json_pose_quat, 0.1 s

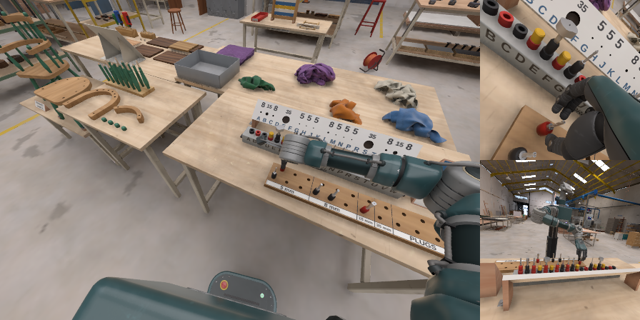R 560 -74 73, 0 0 -100, 98 -22 0, 29, tips 15 25 124, 24 69 125, 6 68 125, -10 40 66, -21 39 60. Base. Camera 127 13 615, 59 13 -79, 22 -98 0
{"arm": {"position": [0.560, -0.074, 0.073], "rotation": [0.000, -0.781, -0.624, 0.001], "gripper": 0.029, "thumb": [0.015, 0.025, 0.124], "index": [0.024, 0.069, 0.125], "middle": [0.006, 0.068, 0.125], "ring": [-0.010, 0.040, 0.066], "little": [-0.021, 0.039, 0.060]}, "base": [0.000, 0.000, 0.000]}

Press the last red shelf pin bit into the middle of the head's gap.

{"arm": {"position": [0.560, -0.074, 0.048], "rotation": [-0.001, -0.781, -0.624, 0.000], "gripper": 0.021, "thumb": [0.015, 0.029, 0.124], "index": [0.024, 0.065, 0.125], "middle": [0.006, 0.063, 0.125]}}
